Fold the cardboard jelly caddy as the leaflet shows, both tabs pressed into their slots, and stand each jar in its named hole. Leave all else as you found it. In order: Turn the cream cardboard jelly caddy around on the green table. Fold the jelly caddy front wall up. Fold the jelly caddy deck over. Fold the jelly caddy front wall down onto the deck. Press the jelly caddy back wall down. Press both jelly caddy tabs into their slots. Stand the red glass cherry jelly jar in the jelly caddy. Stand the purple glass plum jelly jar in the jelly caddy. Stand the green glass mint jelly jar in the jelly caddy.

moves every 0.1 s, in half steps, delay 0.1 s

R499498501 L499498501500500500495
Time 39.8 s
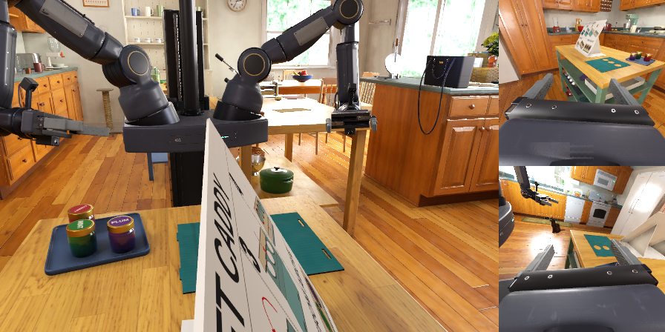C519 R419545435600507496499469405110e362468464 L573554484478508403403510522110e578473552

R509502495494496505500 L492500491501504499500
R526508484485490514493 L484504474503510497484
R549514468475484526500 L471508451507518496500
R567522452465476535495 L459514432512526492489
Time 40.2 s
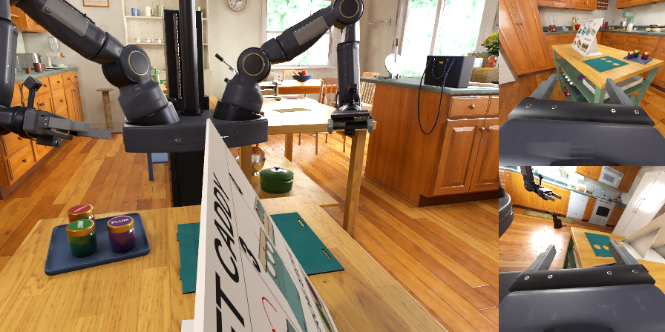C519 R423547432599513500505462407103e363467463 L571555480474510404404510527094e578473550

R577524442459472541500 L451516420513532491500
R579526441457472542495 L451516417513532491489
R576524441457474542500 L452514419513532491500
R575524439457472542495 L452514422513532491489
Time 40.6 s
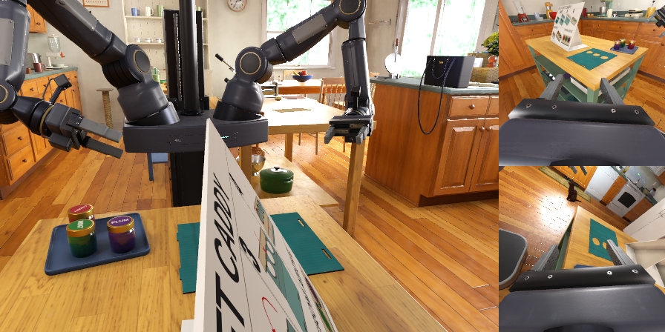C519 R439552420589543511537443426094e375463458 L561558463454520414414513549072e578473539

R573522438457472542500 L452514422514530492500
R572522439459474541496 L454514423513530491489
R572522439459474541500 L454514423512530492500
R572522436457474542497 L454514423512530492495
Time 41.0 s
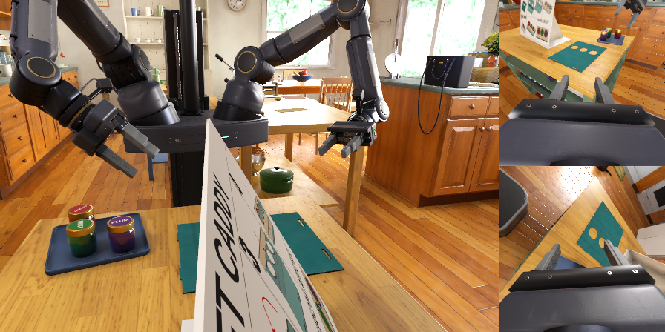C519 R455558407569571510567441456085e391461453 L551562445437532429429512569050e575474524

R574522432456472543500 L454514423513532491500
R574522432457472542500 L455514422513532491500
R571520432457472542500 L455514422513530491500
R569520434457474542500 L455514425513530491500
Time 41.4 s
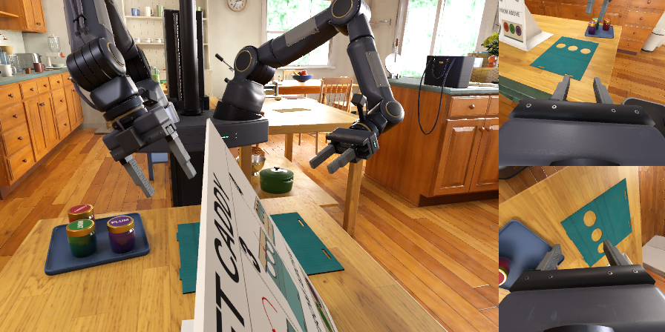C519 R471563392543590497589456489082e413461449 L542565428425542449447508585045e569479506

R563534439456474543500 L455516425513532491500
R552554447457472542500 L458524427513532491500
R531564463462476538500 L467532446512526492500
R508560482470482530500 L481538474507520493500
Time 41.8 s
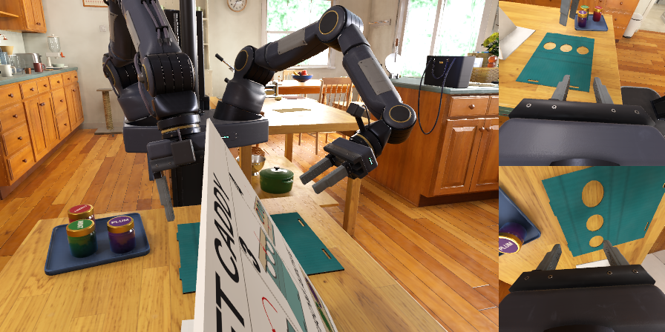C519 R484571379518595474597486518082e439468450 L533570412418551472469502595045e560489488

R494540497481488518500 L493530495503512497500
R490516501493496507500 L499514501501504499500
hold
hold
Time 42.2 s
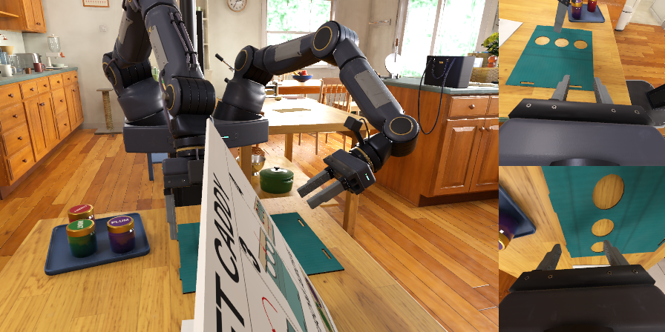C519 R485578378510593464597500526082e450473453 L532575410418553480476499597045e556499482

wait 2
L497496503
R496498504
L497496503
hold
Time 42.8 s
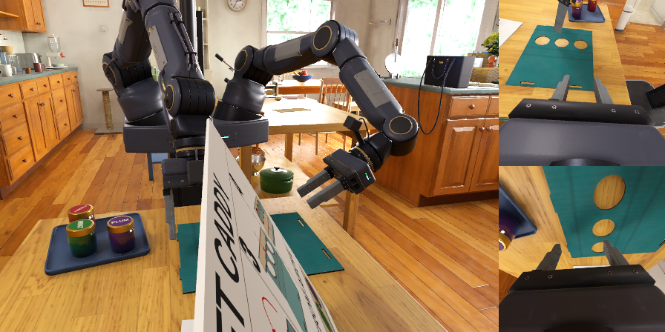C519 R484578378510593464597500526082e450473453 L532575410418553480476500597045e556498482

hold
R496504501 L499498501
R491526502
R486548502500502500500
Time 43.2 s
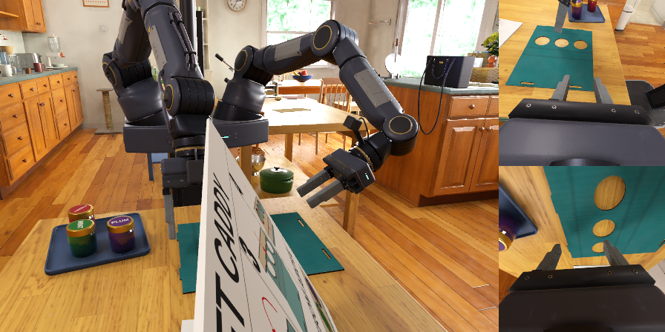C519 R484578378510593464597500526082e450473453 L532575410418553480476500597045e556498482

R489546502
R496526501
R499510501
R499506501500500500475
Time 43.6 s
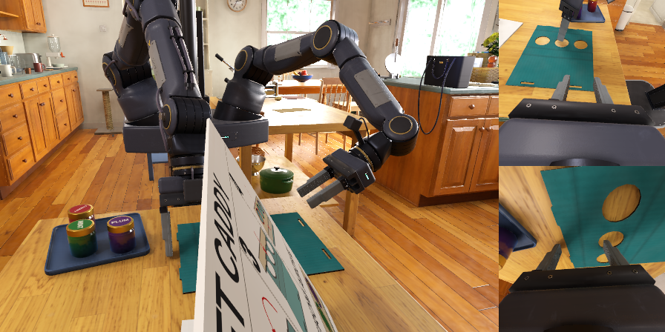C519 R482586378509593464597500525082e451477450 L532575410418553480476500597045e556498482

hold
hold
hold
hold
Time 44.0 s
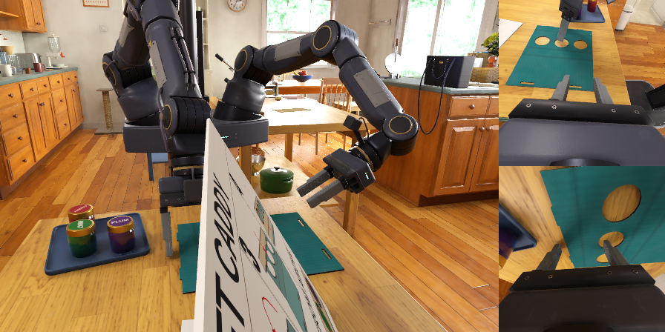C519 R482586378509593464597500525078e451478450 L532575411418553480476500597045e556498482

hold
R504506504
hold
R501506504500498500494
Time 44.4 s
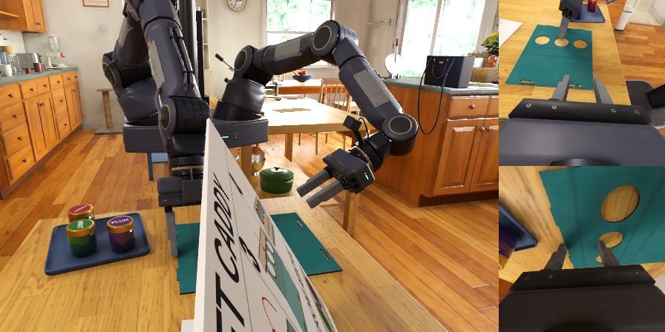C519 R482586378509593463597500525062e451478450 L532575410418553480476500597045e556498482

hold
hold
R499500523501512499500
R497496544501526499500
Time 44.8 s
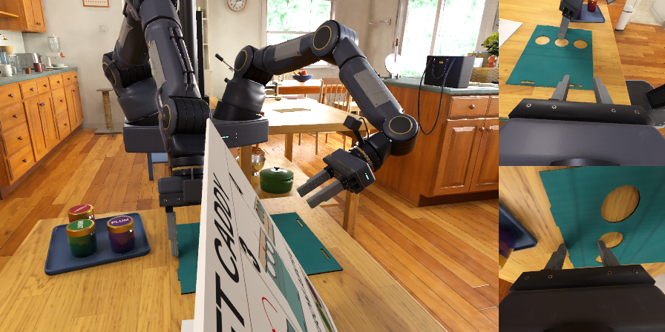C519 R482586378509593463597500525061e451478450 L532575410418553480476500597045e556498482

R494496571503538500500
R492496586500548500500
R496496593500554500500
R500498592500556500500
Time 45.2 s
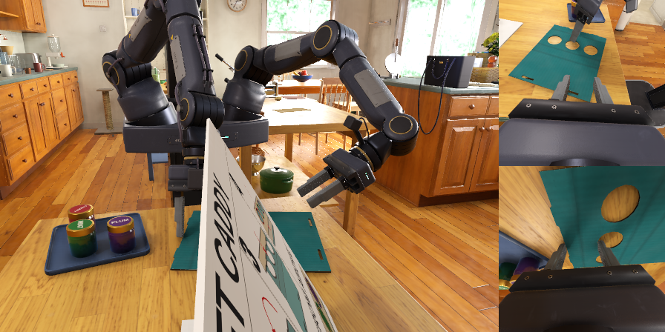C519 R481586393498593463600499494061e462473462 L532575411418553480476500597045e556498482

R505498591501556501500
R509498590501554501500
R513500591500556500500
R519500589500556500500
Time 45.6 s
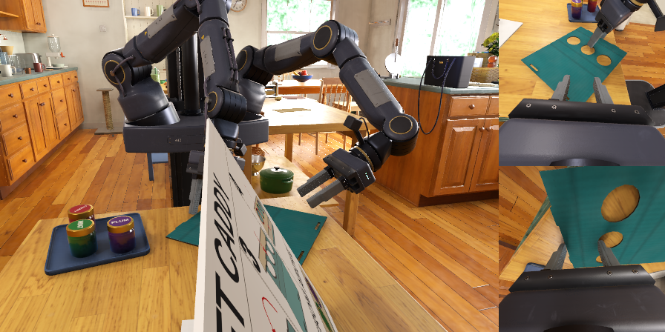C519 R483586412483593467589500455061e476474481 L532575411418553480476500597045e556498482

R522500586500556500500
R526500582500554500500
R528500578500554500500
R531498572501552499500
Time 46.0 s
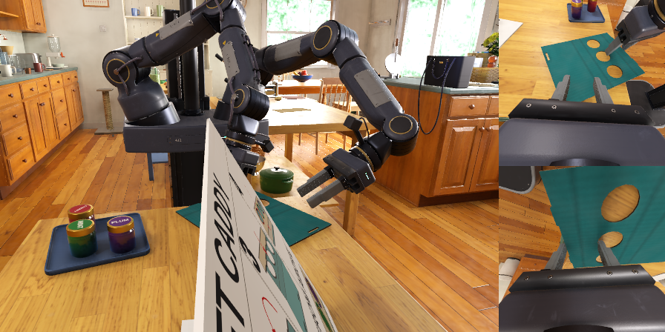C519 R488586430471593476564500423061e485478498 L532575411418553480476500597045e556498482

R527500559501542499500
R519502542500530500519
R509502522500518500500
hold
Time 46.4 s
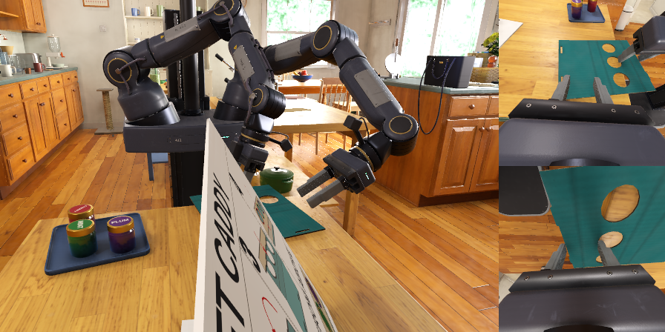C519 R493586441465592485539499408061e488483506 L532575411418553480476500597045e556498482

hold
hold
hold
hold
hold
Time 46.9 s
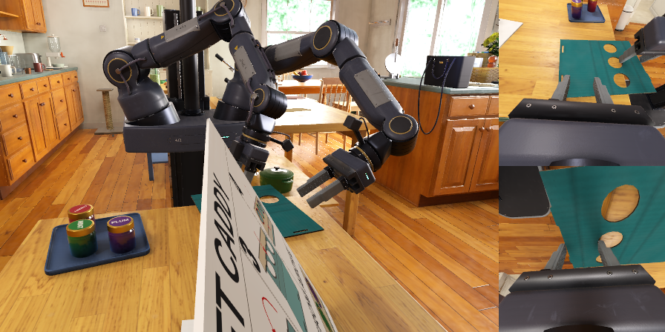C519 R494586442465593485538499407068e488483506 L532575411418553480476500597045e556498482

R497496500501498499500
R500478503502494490500
R502462511502488482497
R503470533501482472500
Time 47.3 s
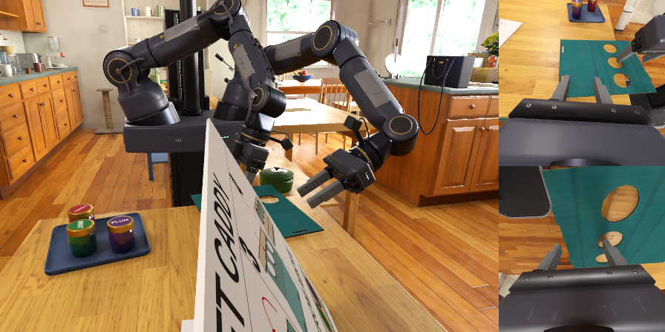C519 R494585442468594485540499408080e487480506 L532575410418553480476500597045e556498482

R501494551503480465495
R502508561503478462500
R502510564504478461497
R501508567504476461500
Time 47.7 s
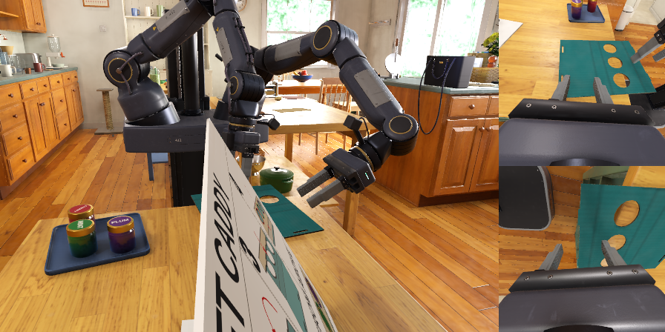C519 R495582451493599484551490415075e478465506 L532575411418553480476500597045e556498482

R500508565503476462500
R499510561503478462500
R499514552503478465500
R503524533503480465500e410550325
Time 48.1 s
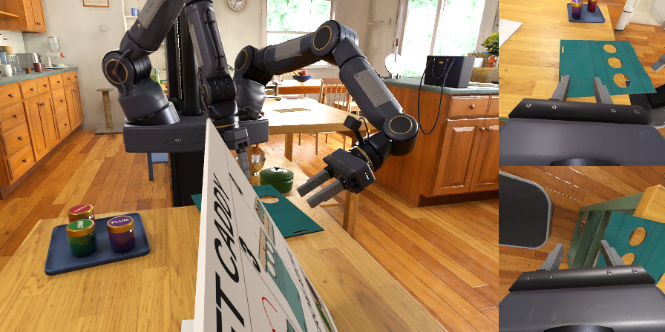C519 R495585465523597489561476424072e461454485 L532575411418553480476500597045e556498482

R508536520504480463500e418588331
R508530512504486472500e439582380
hold
R501504501502498496500
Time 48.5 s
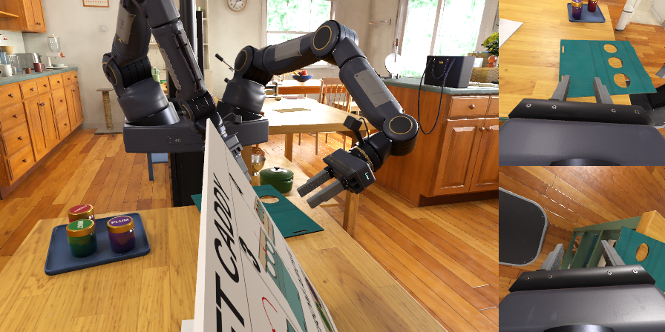C519 R496591470546589495563463432072e445467454 L532575410418553480476500597045e556498482

hold
hold
hold
hold
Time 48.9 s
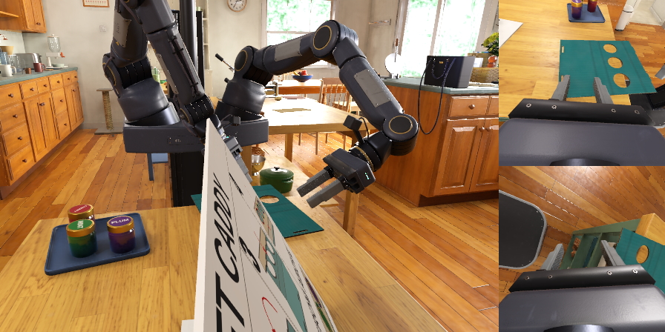C519 R497591470548588496563462432072e443468452 L532575410418553480476500597045e556498482

R500506497497502500500 L483528496500502500500
R503512494493502498500 L471556492500504500500
R508520488489502494500 L475554493
R509522483488504492500 L490532498
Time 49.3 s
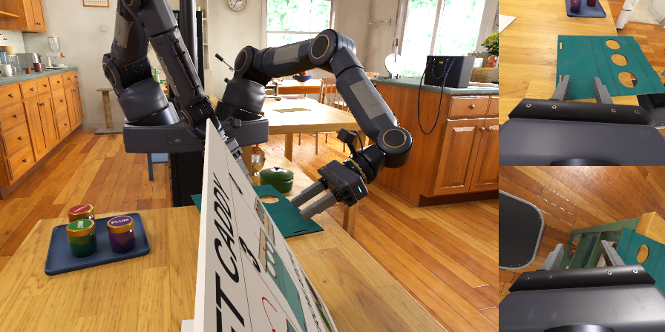C519 R497593469548587493562460433072e445470452 L528583409417553481478499597045e554503480

R511516476492506494500 L499524501
R515500472500508497500 L500526503
R512474478504510499500 L498528504
R509448486507512499500
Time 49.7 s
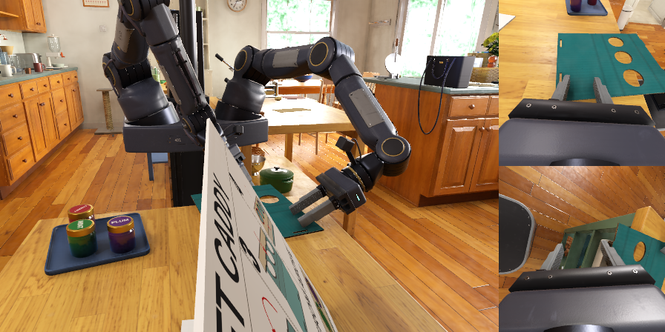C519 R500595464551585487557455431072e446475449 L528584408416551480478501597045e554508479

R512432486509514498500 L498528507
R514426479509516498514 L498528507503500494500
R517432474509516498500
R518438470509516498530
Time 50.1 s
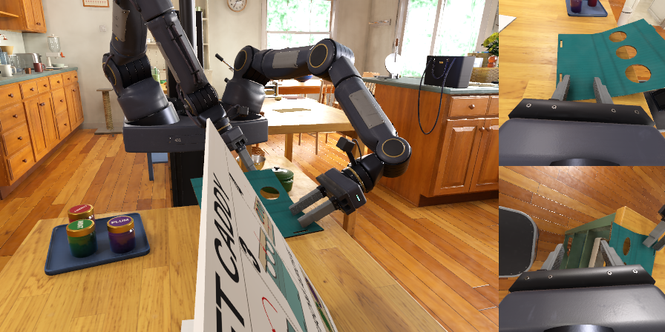C519 R502581462550585487550459424070e441462456 L528584408416550480477501597045e554509479

R523442460509518495500
R528448447510518496521
R531462439518516502500
R534472431522512504500
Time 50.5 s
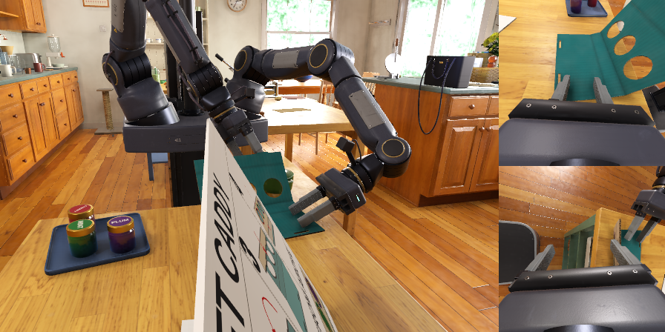C519 R507570454551585487539464415109e438453464 L528584408416550480478501597045e554509479

R536498424522508507500
R533532421521502508500
R525570433518500508500
R516598455518500511500
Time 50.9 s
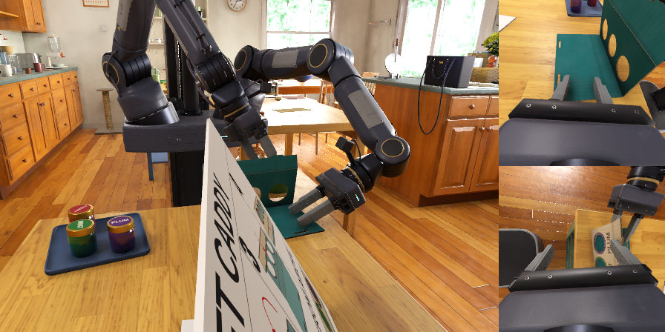C519 R515567437549587494536474411110e445454467 L527584409416551480477501597045e554509479

R507586478
R511518474 L501528507
R507482478507500502500e502504496
R507462478506500500500
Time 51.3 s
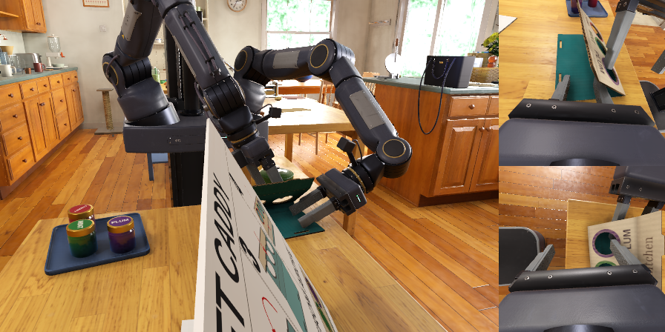C519 R517579431545589501537483409108e452465460 L528584408416550480477501597045e554509479

R506434483503502500500
R505418487500502500500
R508438476492500497500 L505528512
R511484465485500492500 L509528513
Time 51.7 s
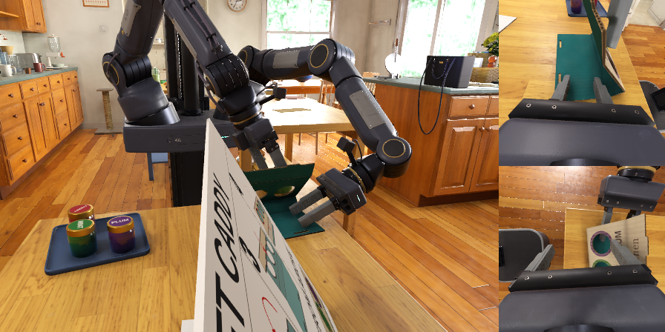C519 R518567428544590504537486408110e451461464 L528584408416550480477501597045e554509479

R516534453479500492500 L515528513
R519560447479500492500 L516528515
R517560454483502494500 L514528515
R513546467487502495500 L511528512
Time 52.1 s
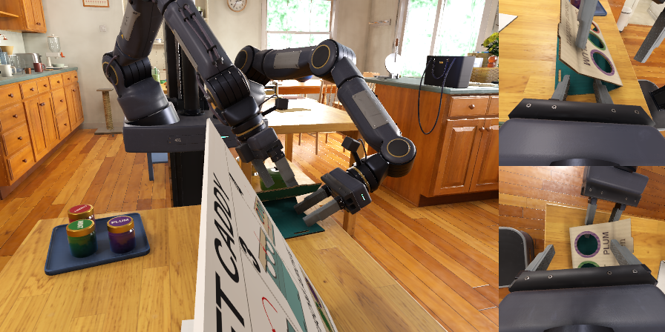C519 R522575419549587493537472411109e452466459 L531584409416550480477501597045e555510480

R508524473492502497500
R507508478
R508498479504500502500 L500528508
R508492479511500503500
